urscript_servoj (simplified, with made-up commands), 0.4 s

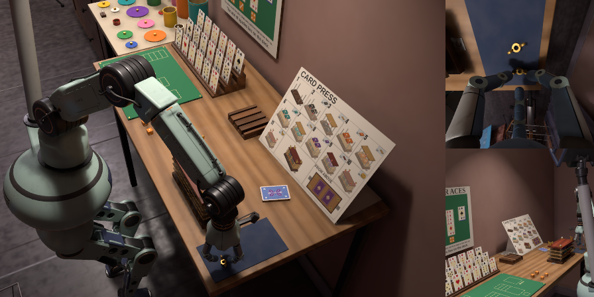R joints 65 42 79 11 55 50, 231 -536 55, 0 1 -100, -51 -86 -1, 28, tips 0 -22 147, 19 11 147, -19 10 146. Torso joints 228. Base. Camera -50 -1092 1079, 32 63 -71, 89 -45 0
servoj([1.1315, 0.7406, 1.3873, 0.1957, 0.9565, 0.8705])
rq_move(204)
set_thumb([0.000, -0.022, 0.147])
set_index([0.019, 0.011, 0.147])
set_middle([-0.019, 0.010, 0.146])
set_torso([0.228])
set_base([0.000, 0.000, 0.0000])

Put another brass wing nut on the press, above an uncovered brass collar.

servoj([1.1279, 0.7452, 1.3936, 0.1963, 0.9428, 0.8744])
rq_move(203)
set_thumb([0.000, -0.023, 0.147])
set_middle([-0.020, 0.011, 0.146])
